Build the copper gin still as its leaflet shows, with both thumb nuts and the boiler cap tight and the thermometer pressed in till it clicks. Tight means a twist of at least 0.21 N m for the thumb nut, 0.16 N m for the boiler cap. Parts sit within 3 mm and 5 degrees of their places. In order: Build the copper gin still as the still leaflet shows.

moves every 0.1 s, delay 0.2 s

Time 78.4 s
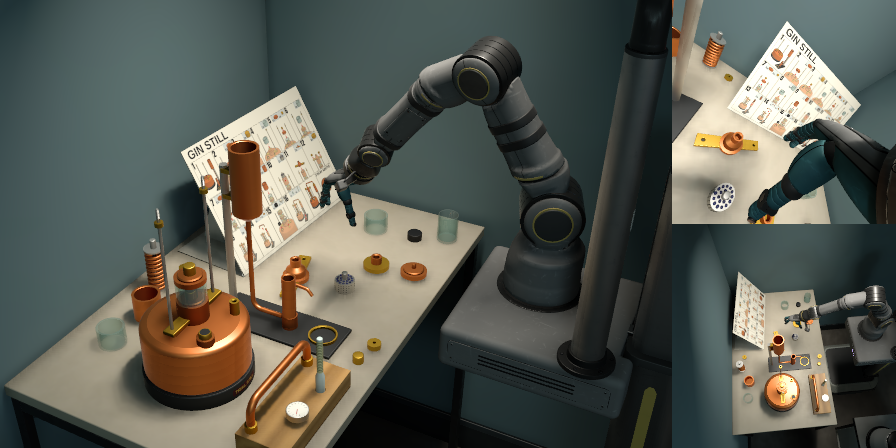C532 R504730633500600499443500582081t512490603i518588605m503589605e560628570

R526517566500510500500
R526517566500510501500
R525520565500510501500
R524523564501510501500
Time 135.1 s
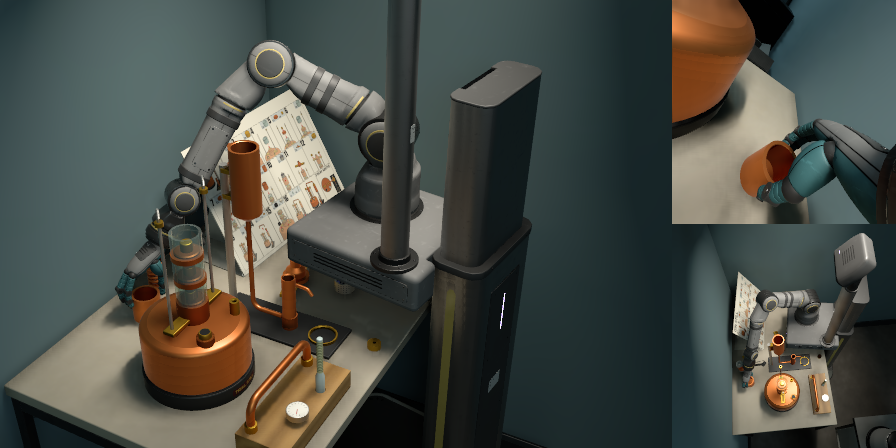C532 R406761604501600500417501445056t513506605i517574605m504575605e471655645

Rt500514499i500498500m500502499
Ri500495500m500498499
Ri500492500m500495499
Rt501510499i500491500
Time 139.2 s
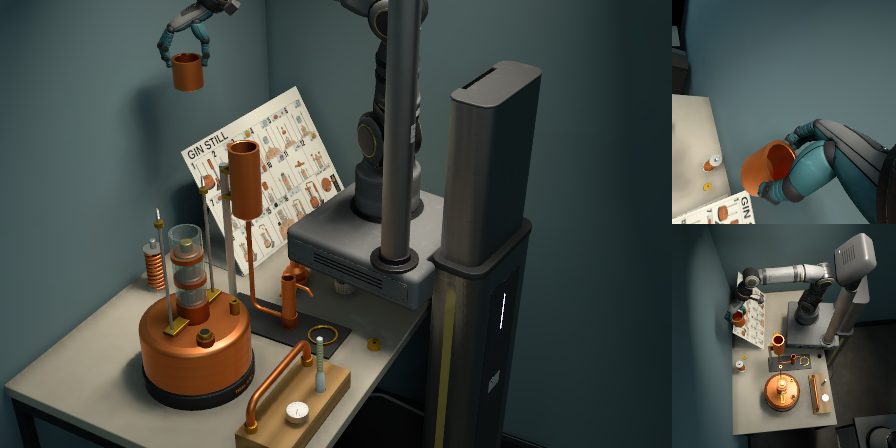C532 R431653644500600500400500497052t513509605i517574605m504574605e528621619

B484500500
B468500500
R504497498500501500500 B455500500
B449500500
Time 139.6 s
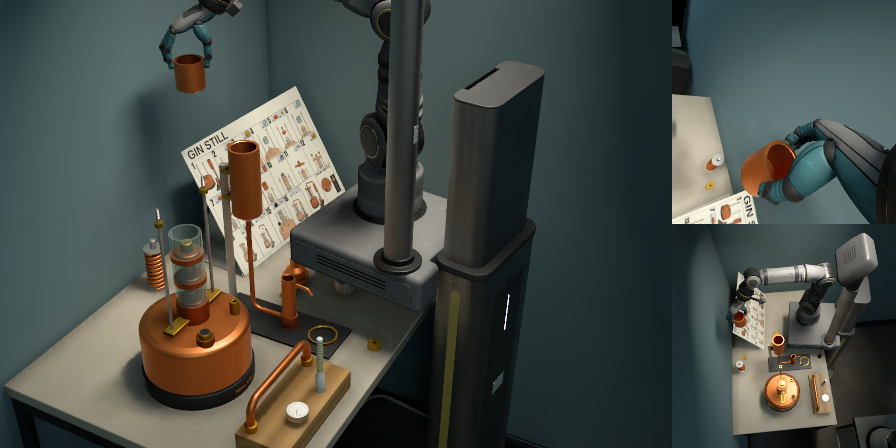C532 R433653642501600500400501497052t513509605i517574605m504574605e530621617

B450500501
B457500501
R499500502 B470500500
Rt499511499i500492500 B486500500
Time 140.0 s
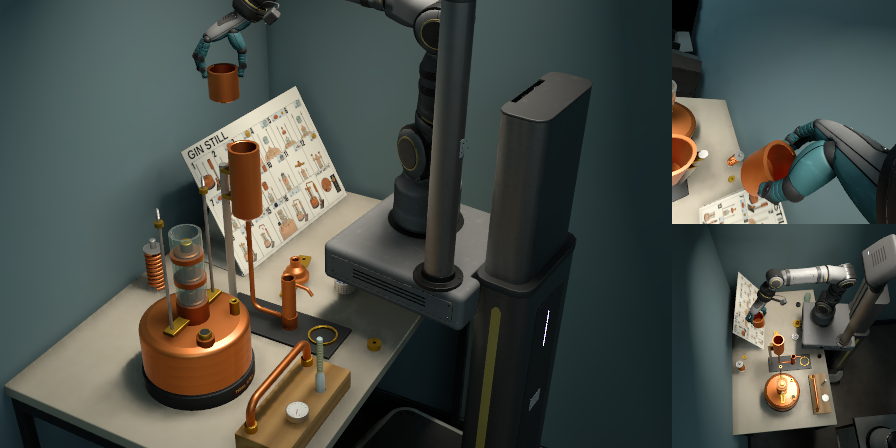C532 R451653628500600500400500498052t513509605i517574605m504574605e546621606

B494504501
B492511504
B484520506
B476528509
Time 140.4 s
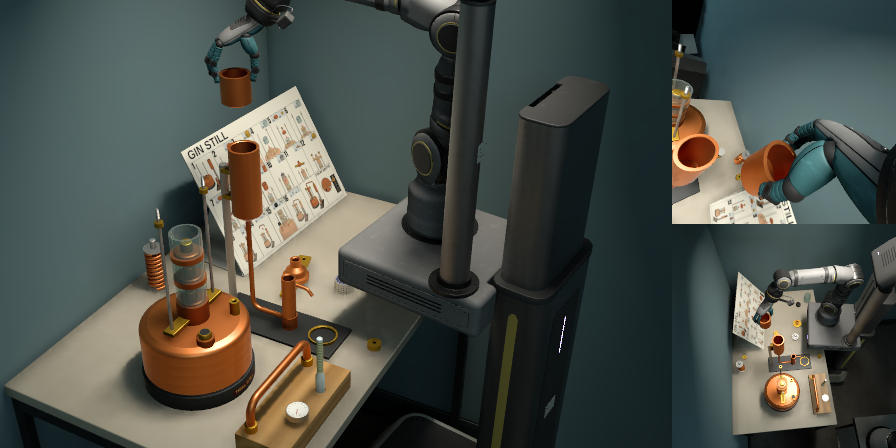C532 R455653625501600499400501498052t512509605i517574605m504574605e553621600

B470536511
B466541513
B462546514
B458549515
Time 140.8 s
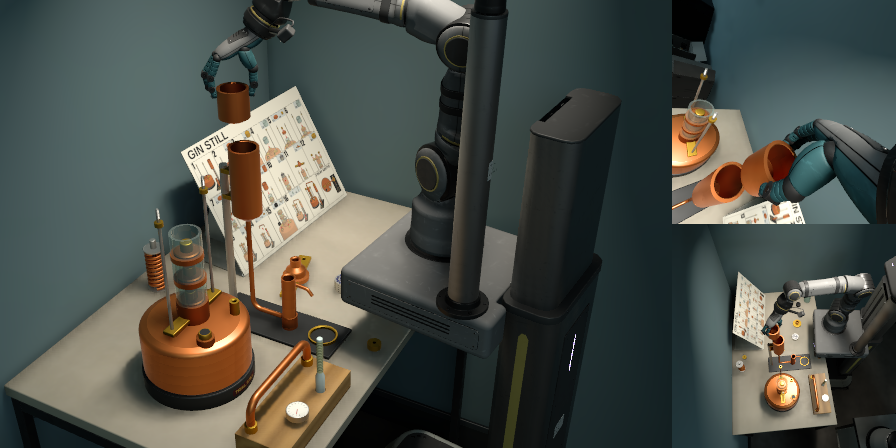C532 R456653604500600499400500495052t512509605i517574605m504574605e554621585

B456552516
B456552517
B456551517
B458549516
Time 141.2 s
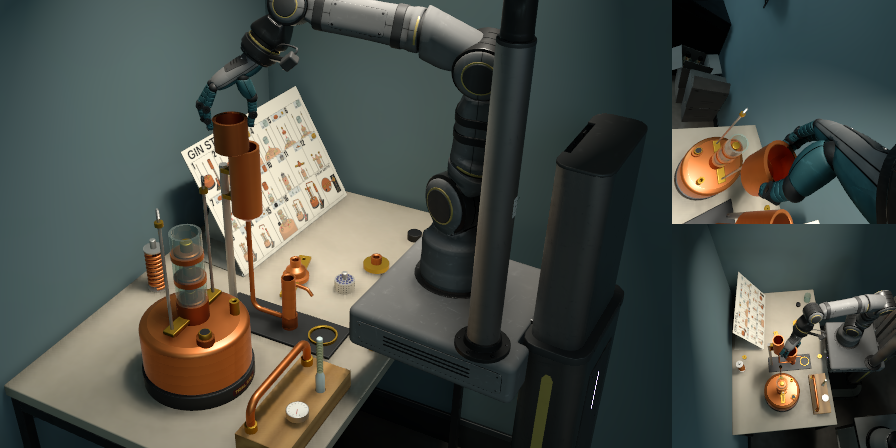C532 R458653571501600500400500490052t512509605i517574605m504574605e557621558

B461546514
B466541512
B471535511
B477528509
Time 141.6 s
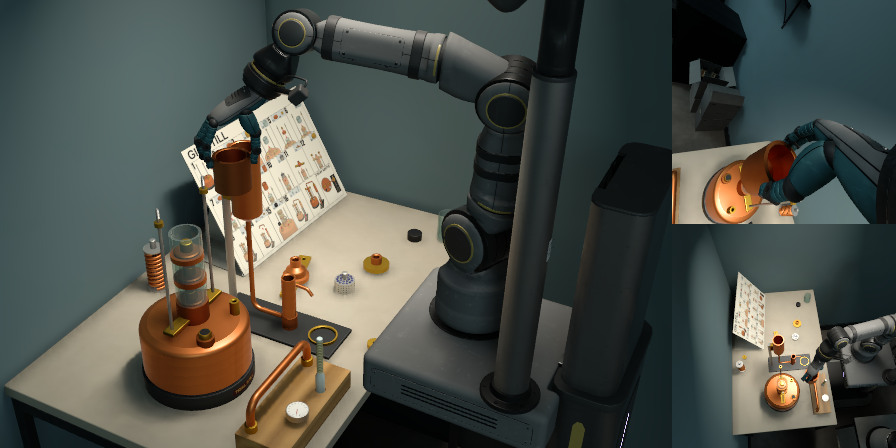C532 R462653539501600500401501486052t512509605i517574605m504574605e561621530

B483520506
Rt501511499m500496500 B490512504
hold
hold
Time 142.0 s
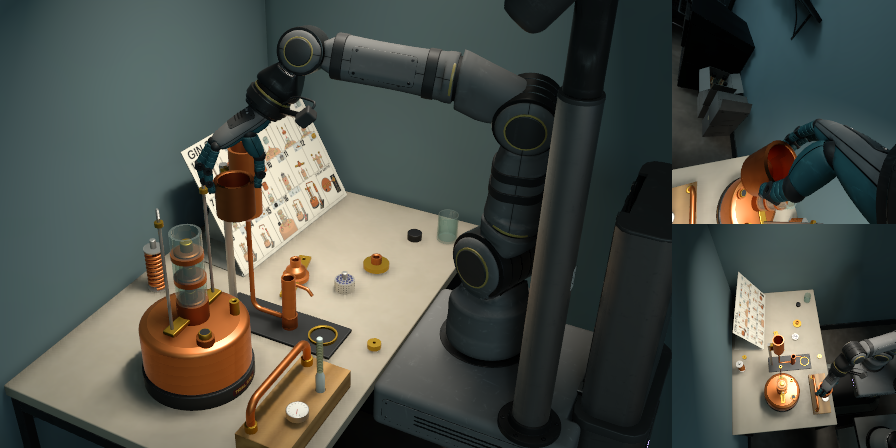C532 R464653523501600500401500483052t512509605i517574605m504574605e564621514

hold
hold
hold
hold
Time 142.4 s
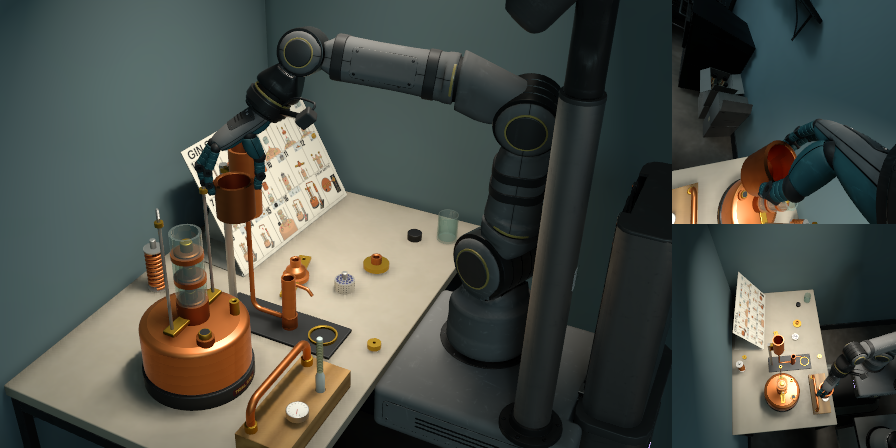C532 R464653523501600500401501483052t513509605i517574605m504574605e564621513

hold
hold
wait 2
R492504511
R484510522500501500500
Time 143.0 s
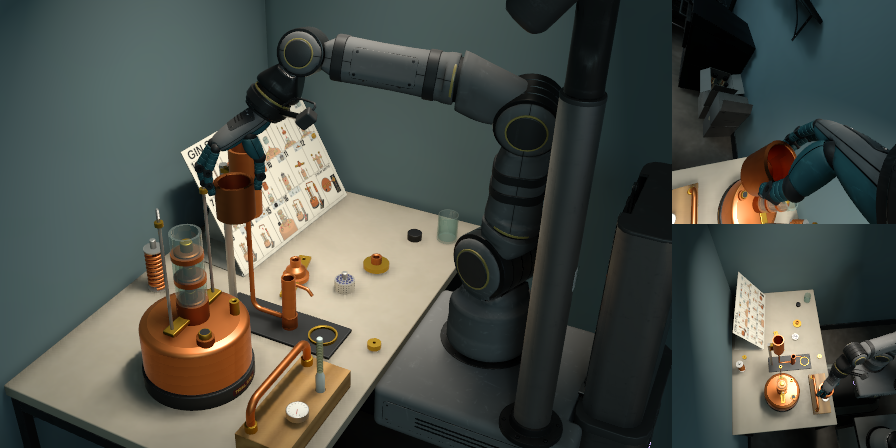C532 R464653522501600500401501483052t513509605i517574605m504574605e564621513

R475518536
R470523546500502500500
R469526554
R470527558500502500500
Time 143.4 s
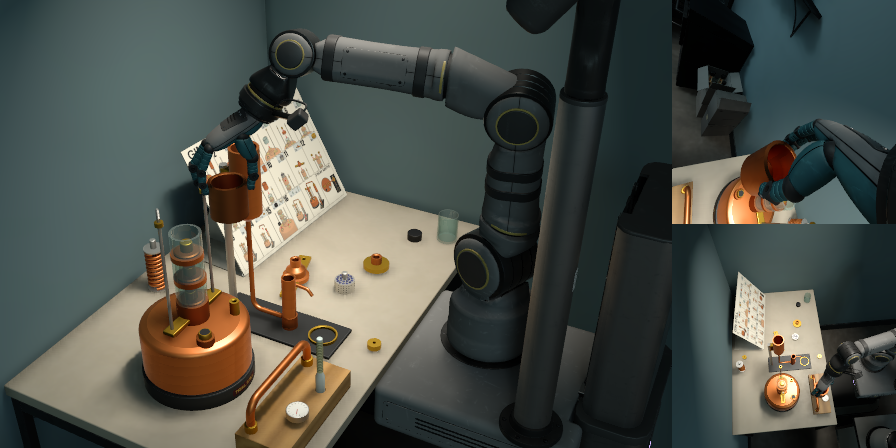C532 R460656528501600500401501484052t513509605i517574605m504574605e560620517

R470529558
R469531556500502501500
R466534548
R465536538
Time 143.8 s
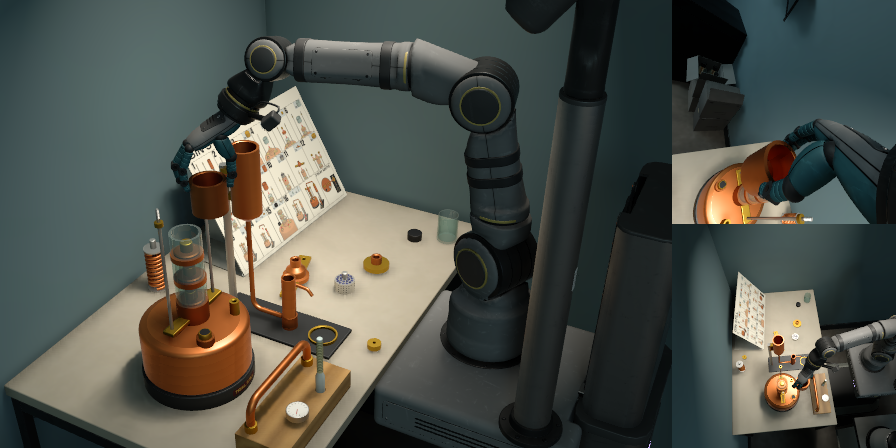C532 R451665546501600499401501486052t513509605i517574605m504574605e550621531

R471532526
R480525516
R490516508
R496510503
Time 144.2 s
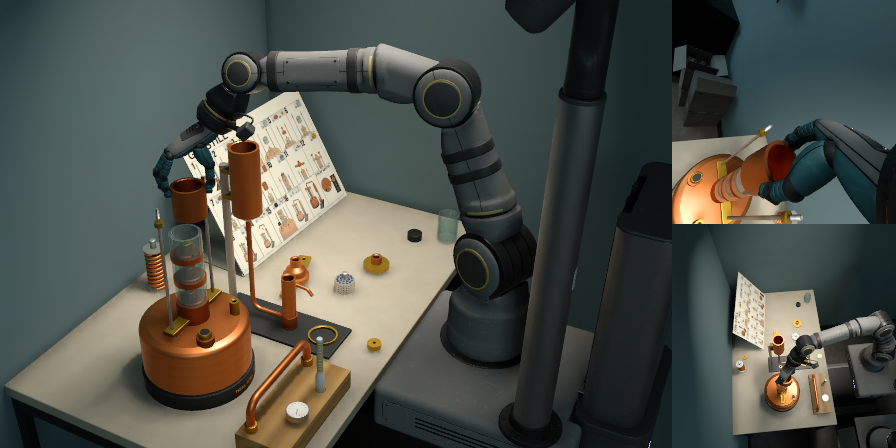C532 R440676560501600499401501487052t513509605i517574605m504574605e540627543

hold
hold
hold
hold
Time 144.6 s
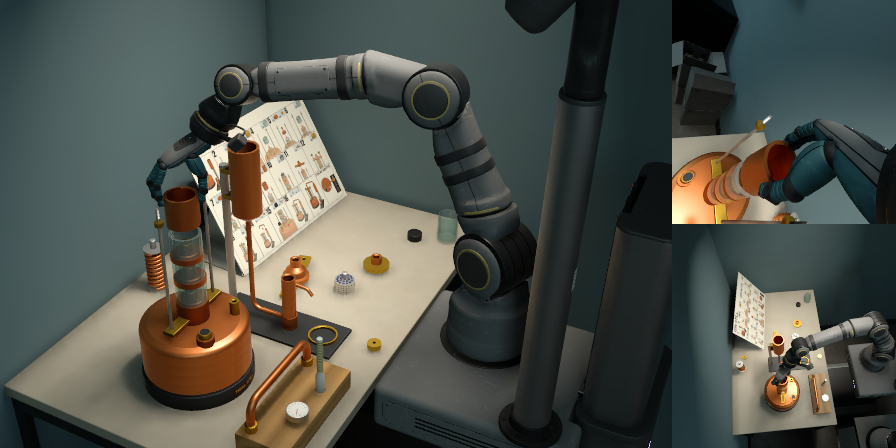C532 R437681562500600499401500487052t513509605i517574605m504574605e537628546

hold
hold
hold
R501498500
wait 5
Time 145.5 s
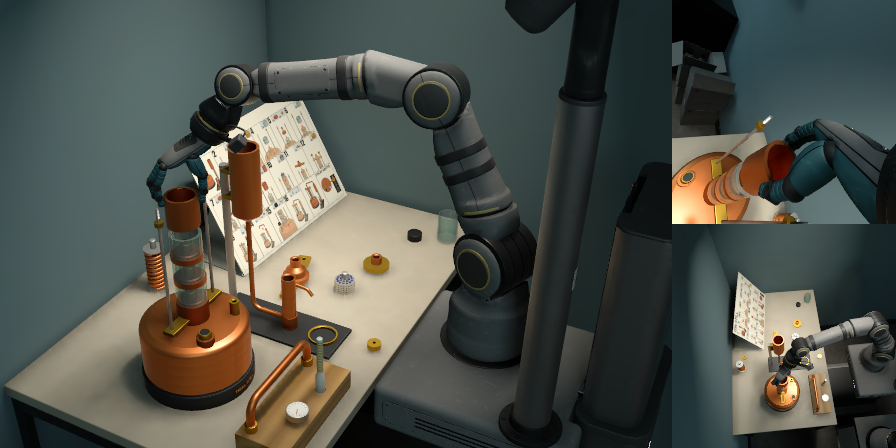C532 R437681561500600500401500487052t513509605i517574605m504574605e538628545

hold
R500501501501500500500
R500503500502500500500
R500506500
R500508500502500501500
R500508501
R501507501
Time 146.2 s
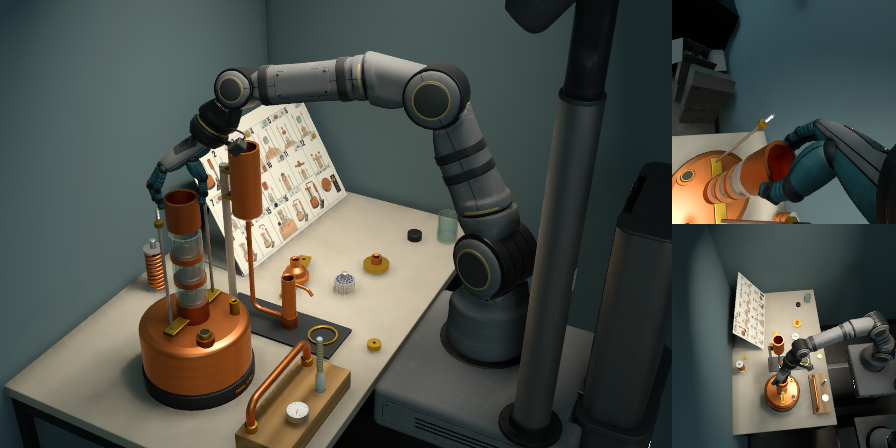C532 R437682561500600501401501487052t513509605i517574605m504574605e537628545

R501506501t501511499i501493500m499496500
R500504500
R500503500
hold
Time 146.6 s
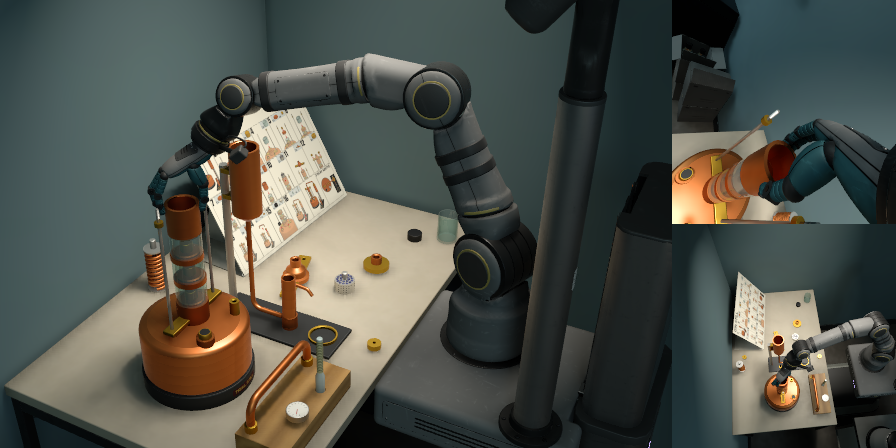C532 R437685562499600502401500487052t513509605i518574605m503574606e538628545

hold
R500501501t500508499i500495500m500497500
R500501501500500499500t500503500i500498500m500499500
Rt500499500i500501500m500501500
R500498501t500499500i500501500m500502500
R501487501t500498500i500502500m500502500
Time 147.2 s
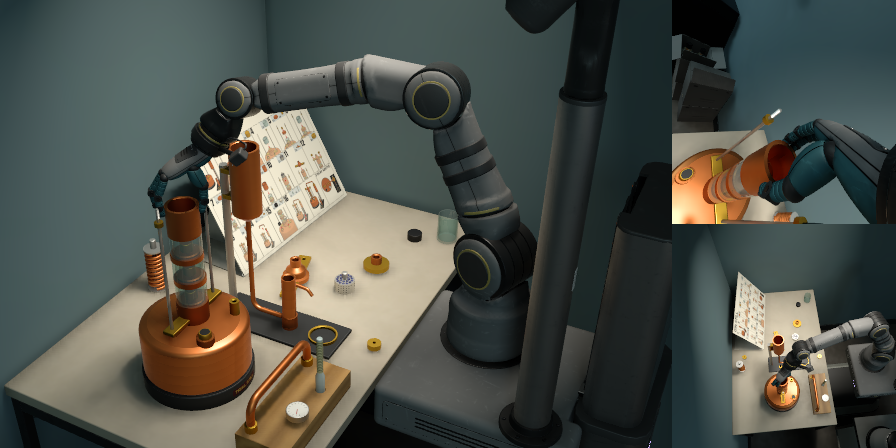C532 R437685561499600502401500487052t513509604i518574605m503574606e537628545

R502476501t500498500i500502500m500503500
R508470502499499500500t500493500i500506500m500505500
R516473504499497500500t500490500i500508500m500506500
R533479509499495500500i500505500m501503500
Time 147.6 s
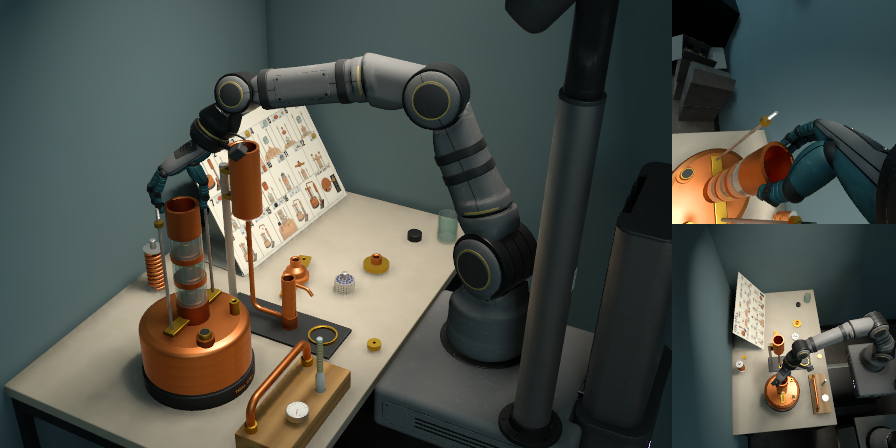C532 R437682562500600502401501487057t513507605i518576605m503577606e538628545

R548487514500493500500i499500500
R559497519500494500500
R563508523
R561520527499500499500
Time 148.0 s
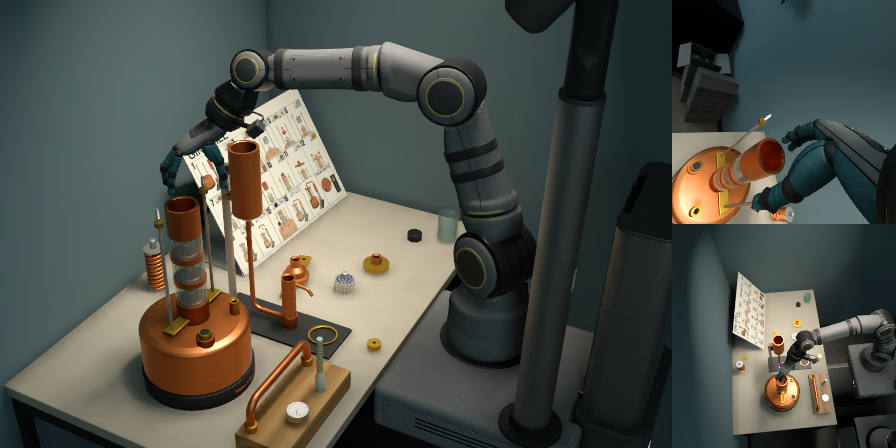C532 R446675564500600502402500482072t513497605i518583606m503582606e544625542

R557530531499504499500
R551538535499505499500
R545543539499505499500
R539546543
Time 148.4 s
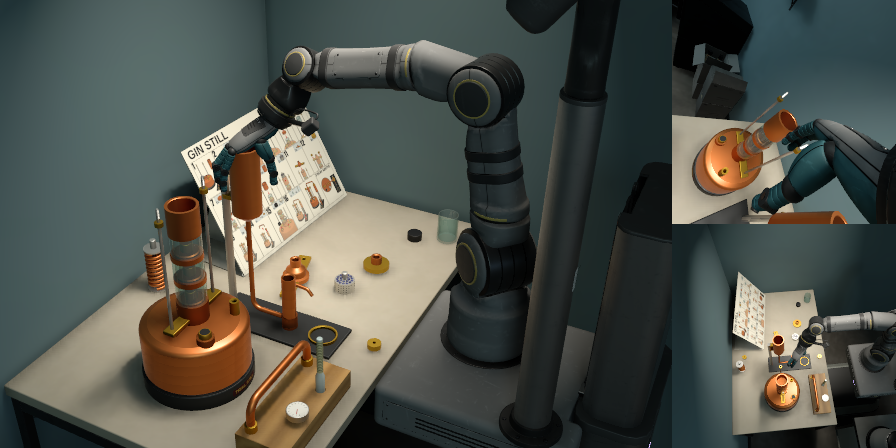C532 R466679571500600501402500481072t513497604i517581606m504582606e553621533

R535547545
R533548546
R531548547
R530548548
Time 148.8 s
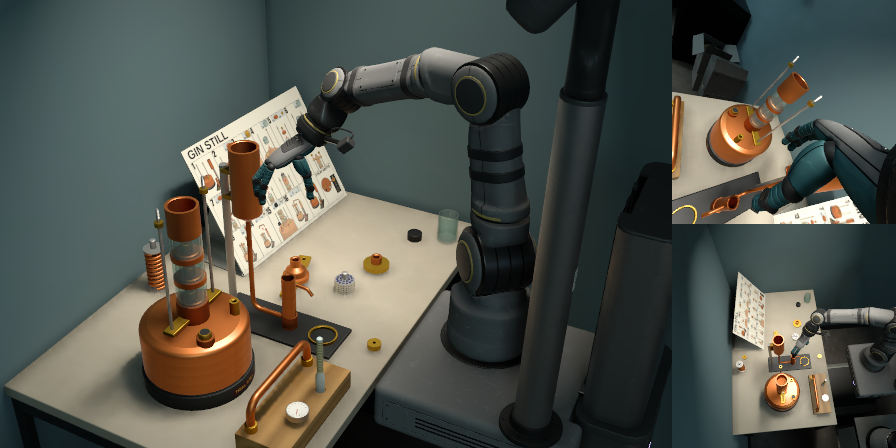C532 R480694585500600500401500485072t513497604i517581606m504582606e554621536

R528548548e504519549
R527549547500499500500e505523550
R525550547e506528550
R524553545500498500500
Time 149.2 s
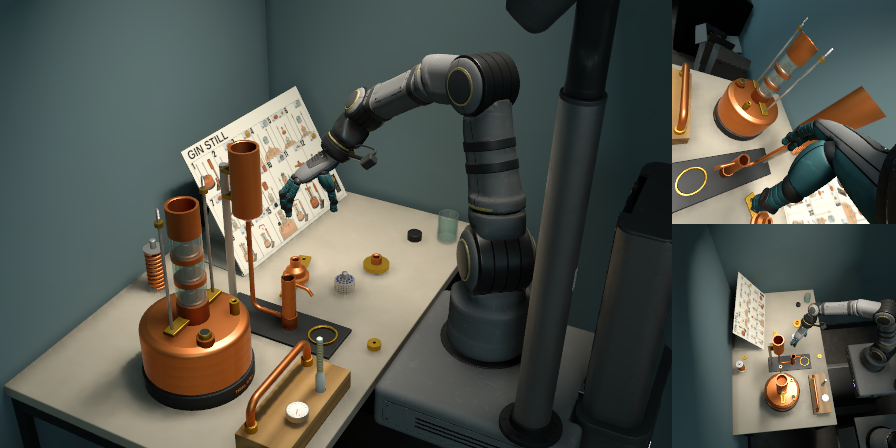C532 R490710600500600500401500485072t513497604i517581606m504582606e554626550

R523555542
R521558538501498500500
R519561534
R515563528501499500500
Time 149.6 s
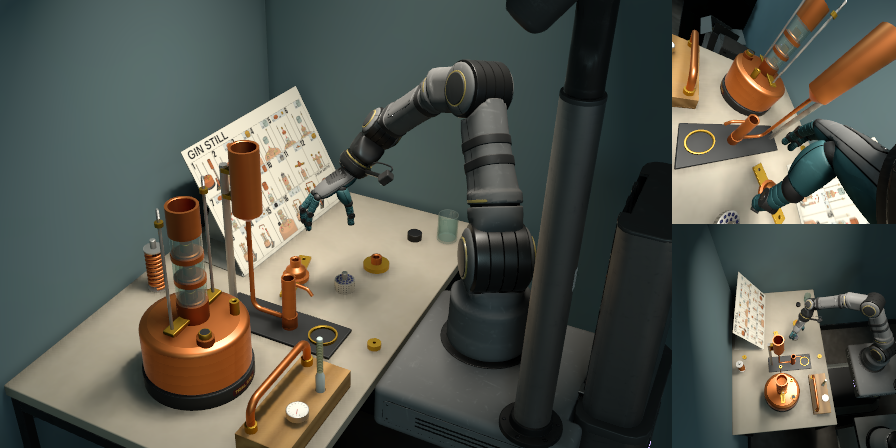C532 R499727615500600499401500483072t513497604i517581606m504582606e556636567

R512562522500499499500
R507551513
R504538507
R502524503
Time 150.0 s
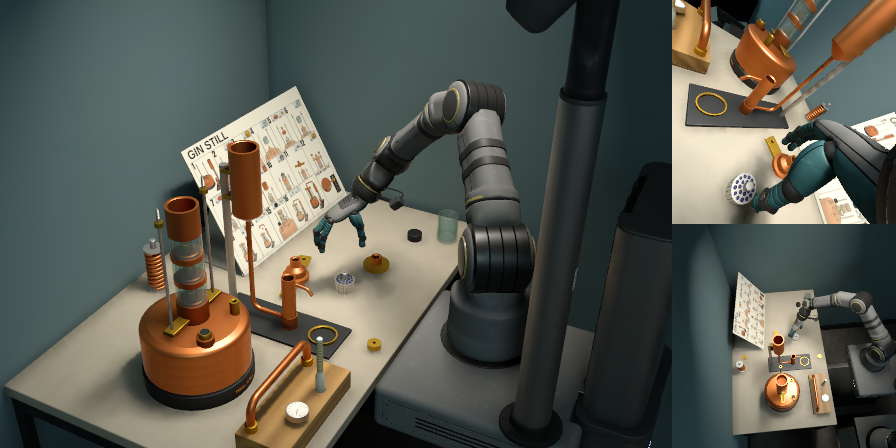C532 R504745624500600500402500482072t513497604i517581606m504582606e557651580

R501514501
hold
hold
hold
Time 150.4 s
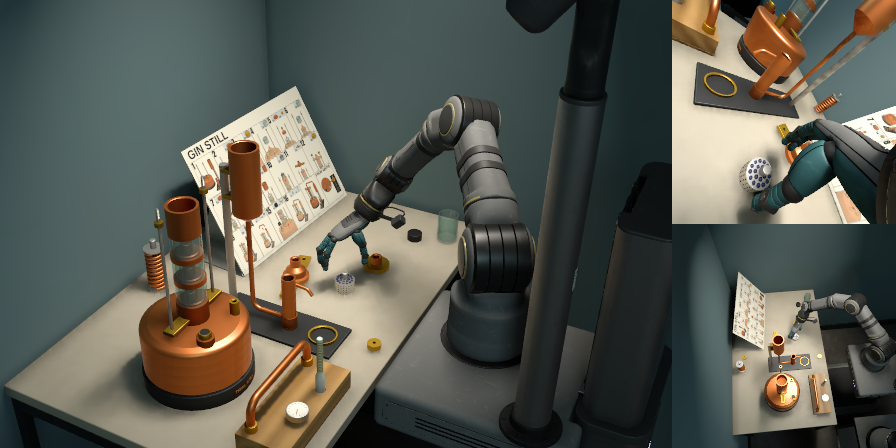C532 R506758627501600499402501481072t513497604i517581606m504582606e557658584

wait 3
R499500500
hold
hold
R499502499t500505500i500496500m500496500
R498505499
R498507499t500505500i500496500m500496500
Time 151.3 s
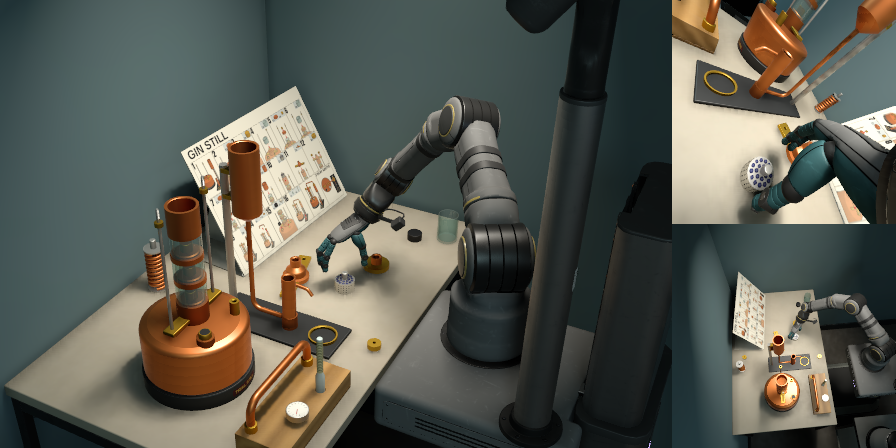C532 R505759627501600500402501481072t513497604i517581606m504582606e557659584

R499508500t500505500i500496500m500496500
R500507500t500505500i500496500m500496500
R500507500i500496500m500495500
R500507500t500504500i500496500m500495500
